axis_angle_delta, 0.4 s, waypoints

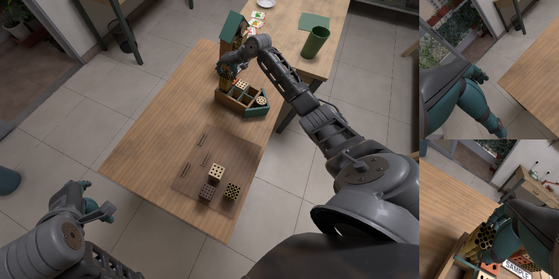R 586 -545 167, 1 0 -100, 99 15 1, 49, tips 15 14 124, 24 78 125, 6 78 125, -10 42 56. L 439 130 318, 0 0 -100, -100 0 0, 96, tips 15 12 123, 21 -106 124, 4 -106 125, -13 -107 122. Base. Camera 202 -43 794, 29 -30 -91, -71 -70 0

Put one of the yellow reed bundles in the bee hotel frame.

right position: 0.1 -0.4 -1.5; gripper: 3.5; thumb: 0.1 1.5 -0.2; index: 0.0 -0.8 -0.1; middle: 0.0 -0.7 -0.2; ring: 0.0 -0.1 0.0
left position: 0.0 -0.1 0.0
base: 0.0 0.0 0.0
